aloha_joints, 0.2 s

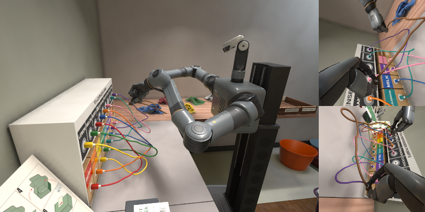R joints 52 95 -48 116 99 -42 -42, 605 -286 191, 44 -20 -87, 37 93 -3, 1, tips 14 35 124, 25 60 126, 6 45 64, -14 43 56. L joints 64 45 -45 118 41 -74 5, 616 34 284, 59 17 -79, -46 87 -16, 1, tips 15 -34 123, 25 -59 125, 6 -45 64, -14 -43 57. Torso joints 554. Base. Camera 481 912 567, -1 -94 -33, -100 1 1
[1.117, 0.790, -0.785, 2.054, 0.717, -1.287, 0.084, 0.01, 0.015, -0.034, 0.123, 0.025, -0.059, 0.125, 0.006, -0.045, 0.064, -0.014, -0.043, 0.057, 0.903, 1.657, -0.834, 2.026, 1.724, -0.737, -0.735, 0.01, 0.014, 0.035, 0.124, 0.025, 0.060, 0.126, 0.006, 0.045, 0.064, -0.014, 0.043, 0.056, 0.554, 0.000, 0.000, 0.000]

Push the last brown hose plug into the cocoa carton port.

[1.194, 0.654, -0.867, 1.907, 0.647, -1.244, 0.085, 0.00, 0.019, -0.051, 0.117, 0.023, -0.041, 0.117, 0.006, -0.045, 0.064, -0.013, -0.043, 0.057, 0.805, 1.587, -0.793, 1.849, 1.914, -0.628, -1.105, 0.00, 0.017, 0.045, 0.121, 0.024, 0.050, 0.122, 0.006, 0.044, 0.064, -0.013, 0.043, 0.056, 0.554, 0.000, 0.000, 0.000]
